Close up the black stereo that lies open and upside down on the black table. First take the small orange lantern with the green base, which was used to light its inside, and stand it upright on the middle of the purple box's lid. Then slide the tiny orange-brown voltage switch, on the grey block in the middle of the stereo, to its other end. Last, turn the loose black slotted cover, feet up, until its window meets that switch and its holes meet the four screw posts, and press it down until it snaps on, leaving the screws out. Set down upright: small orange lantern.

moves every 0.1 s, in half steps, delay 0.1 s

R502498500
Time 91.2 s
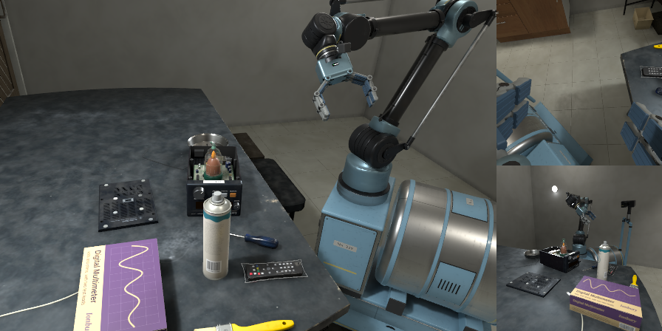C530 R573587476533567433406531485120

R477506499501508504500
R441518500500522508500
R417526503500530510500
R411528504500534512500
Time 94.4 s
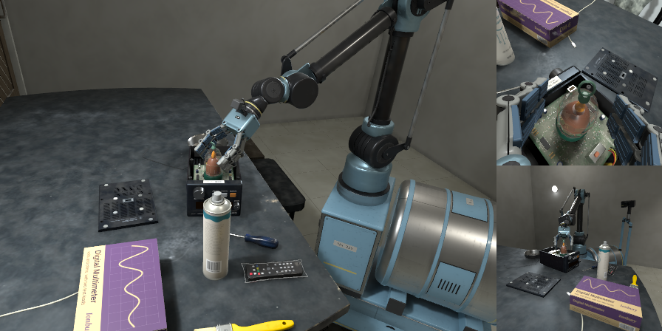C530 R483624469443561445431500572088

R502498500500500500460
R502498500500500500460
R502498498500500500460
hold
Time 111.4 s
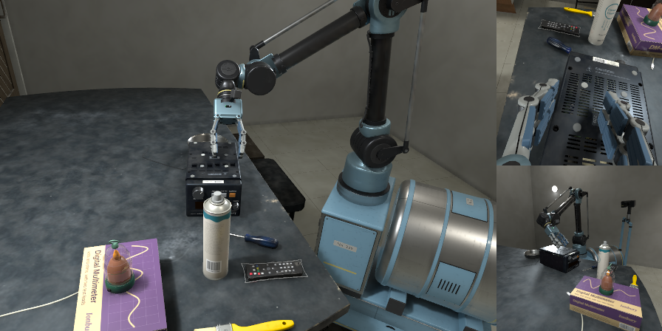C530 R492626483507564424400499491062

R502500500500500500505
hold
hold
R502492498
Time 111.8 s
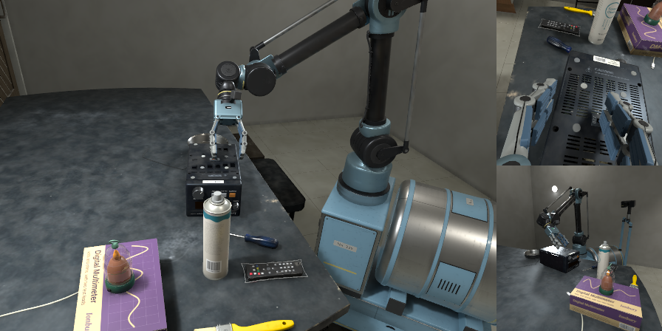C530 R492626483507564424400499491068

R502482498
R493478493
R476486484
R462494473
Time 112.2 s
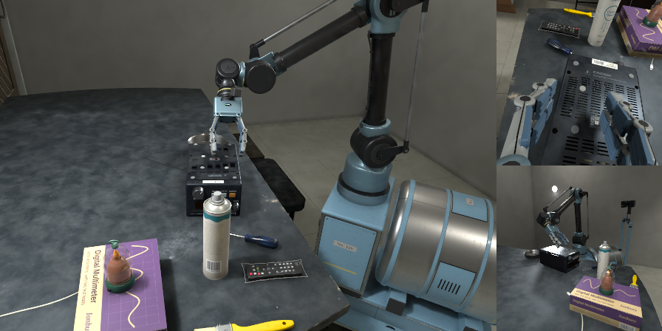C530 R491623482507564424400499491068

R452500467500498500500
R462500473
R481500488
hold
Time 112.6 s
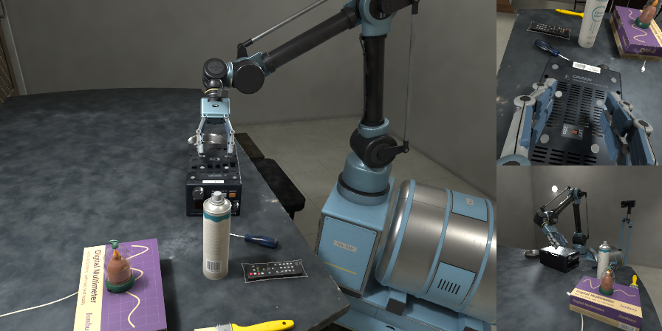C530 R483623476508565424401500490068

hold
R502496498
R502502498
R502514500
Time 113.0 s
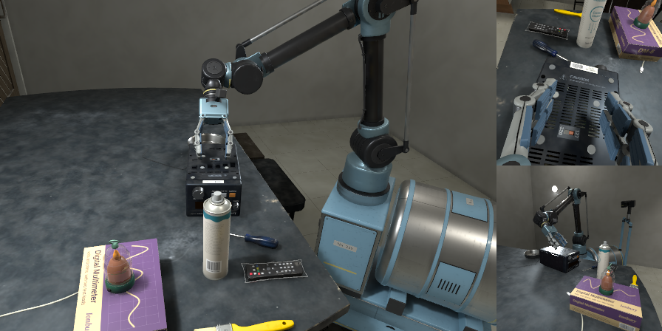C530 R482623476507564424401499490068

R502520500
R502518500
R502514498
R502518500
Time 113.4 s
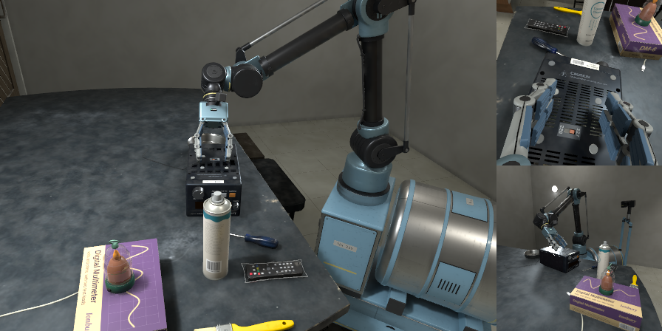C530 R482626476507564423401499490068

R502518498
R502518498502500500500
R502506498502500500505
R502484498
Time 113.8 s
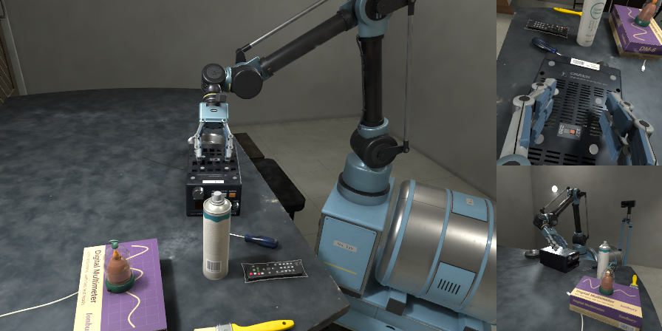C530 R482627476507563423401499490069

R502474498
R504478499
hold
hold
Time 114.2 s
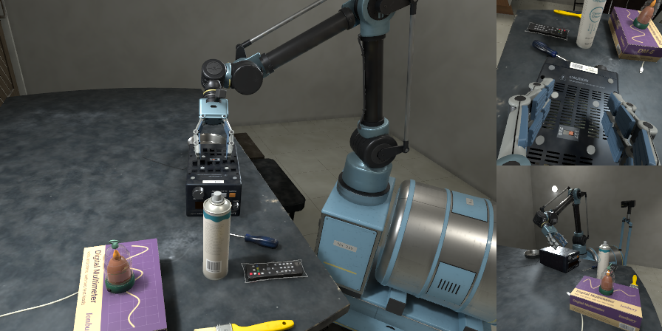C530 R483623476508564423401500490074

hold
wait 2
R501456506500500500515
R498414513500500500530
R501396516
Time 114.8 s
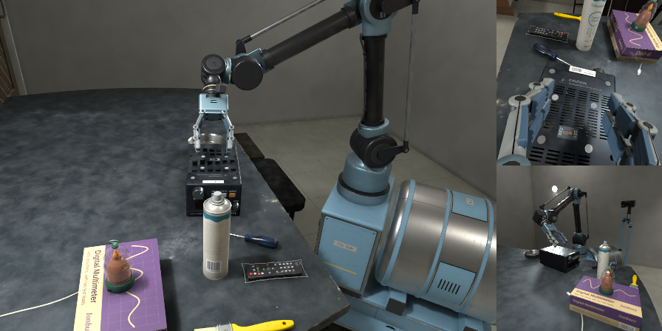C530 R482615478508564424401500490086

R499398516500500500534
R501398516
R499404515
R502438508
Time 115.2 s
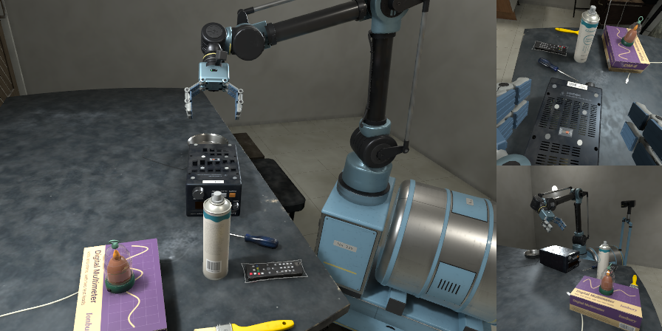C530 R482593482508565424401500490120

hold
hold
R502498500
hold
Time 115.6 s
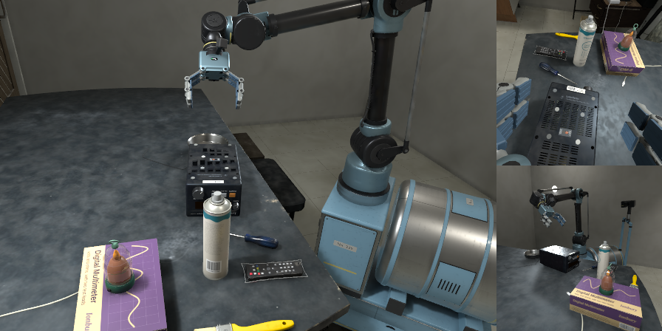C530 R482591482508564424401500490120

hold
hold
hold
hold
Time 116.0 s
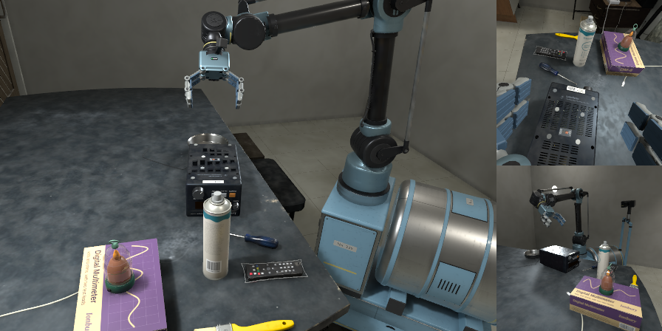C530 R482591482508564424401500490120

hold
hold
hold
hold
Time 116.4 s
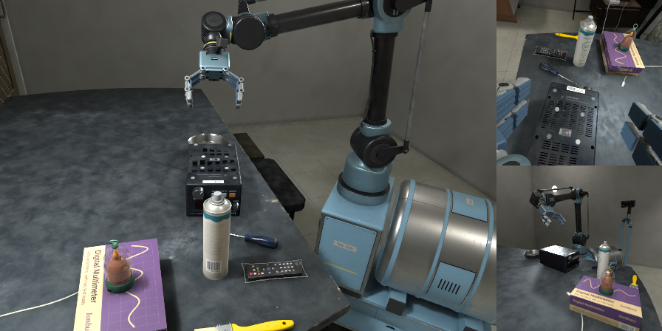C530 R482591482508564424401500490120

done
